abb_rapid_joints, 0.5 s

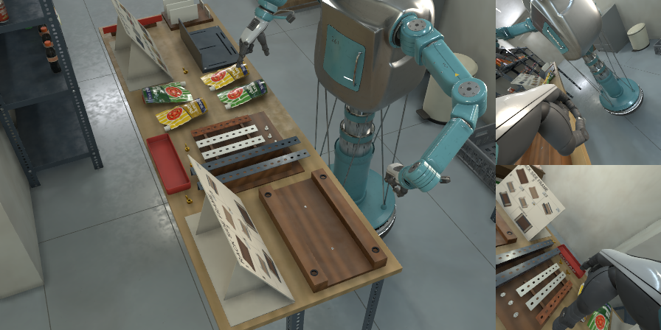R joints 125 31 -101 116 77 -80 87, 464 -84 1169, 0 0 -100, 100 0 0, 72, tips 15 -12 123, 16 105 124, 6 44 74. L joints 81 77 -96 66 132 -93 -122, 349 499 954, -3 -8 -100, 25 96 -9, 0, tips 18 -36 106, 19 -55 108, 6 -45 64. Torso joints 355. Base. Camera 1317 1193 2178, -38 -60 -70, -82 56 -3
T_ROB_R: MoveAbsJ [124.7,30.9,-101.1,116.3,77.4,-79.6,87.1], vmax, fine, tool0;
T_ROB_R: g_MoveTo 71.8;
T_ROB_R: Set_thumb [15.1,-12.3,123.0];
T_ROB_R: Set_index [15.6,105.5,123.8];
T_ROB_R: Set_middle [6.1,43.6,74.1];
T_ROB_L: MoveAbsJ [81.3,77.2,-96.0,65.9,132.0,-92.6,-122.4], vmax, fine, tool0;
T_ROB_L: g_MoveTo 0.0;
T_ROB_L: Set_thumb [17.8,-36.3,105.7];
T_ROB_L: Set_index [18.7,-54.7,108.0];
T_ROB_L: Set_middle [6.5,-44.5,64.4];
Set_torso [354.5];
Set_base [0.0,0.0,0.0];

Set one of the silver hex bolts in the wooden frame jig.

T_ROB_R: MoveAbsJ [124.6,30.4,-101.1,115.8,77.5,-79.7,87.2], vmax, fine, tool0;
T_ROB_R: Set_thumb [15.0,-12.0,123.1];
T_ROB_R: Set_index [15.8,105.6,124.2];
T_ROB_R: Set_middle [6.1,43.6,74.0];
T_ROB_L: MoveAbsJ [81.1,76.9,-96.1,64.9,132.1,-92.9,-122.9], vmax, fine, tool0;
T_ROB_L: g_MoveTo 0.5;
T_ROB_L: Set_thumb [18.3,-39.1,104.3];
T_ROB_L: Set_index [19.7,-52.5,106.7];
T_ROB_L: Set_middle [6.4,-44.5,64.4];
Set_base [19.4,48.7,-3.4];
